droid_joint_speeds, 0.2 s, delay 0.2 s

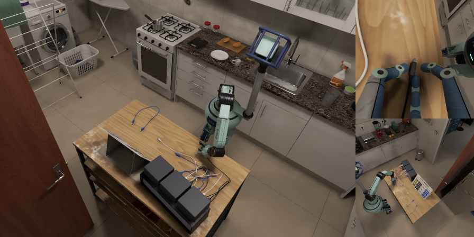R joints -28 48 89 152 -73 70, 412 113 19, -26 -60 -76, -91 41 -1, 25, tips 0 -23 147, 20 11 147, -12 9 144. Torso joints 291. Base. Camera 1480 641 1574, -56 -41 -72, -64 77 6

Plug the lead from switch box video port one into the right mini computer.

[0.01, 0.03, -0.01, -0.01, 0.02, 0.00, 0.88, 0.000, 0.006, 0.000, 0.000, 0.000, 0.000, 0.015, -0.010, -0.004, -0.001, 0.000, 0.000, 0.00]
